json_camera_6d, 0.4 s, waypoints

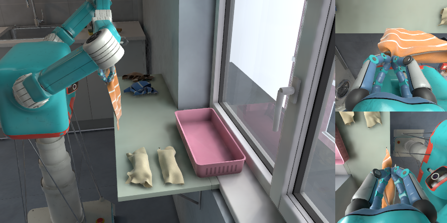R -248 -135 1256, 0 89 46, -82 -26 51, 2, tips 0 -7 124, 6 0 123, 0 8 124, -8 0 123. L -275 -210 1401, -1 88 47, 82 28 -50, 3, tips 0 8 122, 10 0 121, 0 -8 121, -7 0 122. Base. Camera 768, -1 -88 -47
{"right": {"position": [-0.248, -0.135, 1.256], "rotation": [-0.569, 0.380, -0.729, -0.822, -0.259, 0.507], "gripper": 0.002, "thumb": [0.000, -0.007, 0.124], "index": [0.006, 0.000, 0.123], "middle": [0.000, 0.008, 0.124], "ring": [-0.008, 0.000, 0.123]}, "left": {"position": [-0.275, -0.210, 1.401], "rotation": [0.573, -0.377, 0.728, 0.820, 0.279, -0.500], "gripper": 0.003, "thumb": [0.000, 0.008, 0.122], "index": [0.010, 0.000, 0.121], "middle": [0.000, -0.008, 0.121], "ring": [-0.007, 0.000, 0.122]}, "base": [0.000, 0.000, 0.000]}

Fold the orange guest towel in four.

{"right": {"position": [-0.276, -0.123, 1.256], "rotation": [-0.569, 0.380, -0.729, -0.822, -0.259, 0.507], "gripper": 0.000, "thumb": [0.000, 0.017, 0.107], "index": [-0.024, 0.000, 0.097], "middle": [0.000, -0.023, 0.098], "ring": [0.023, 0.000, 0.098]}, "left": {"position": [-0.302, -0.198, 1.403], "rotation": [0.573, -0.383, 0.725, 0.820, 0.276, -0.502], "gripper": 0.000, "thumb": [0.000, -0.013, 0.107], "index": [-0.016, 0.000, 0.102], "middle": [0.000, 0.017, 0.101], "ring": [0.021, 0.000, 0.098]}, "base": [0.000, 0.000, 0.000]}
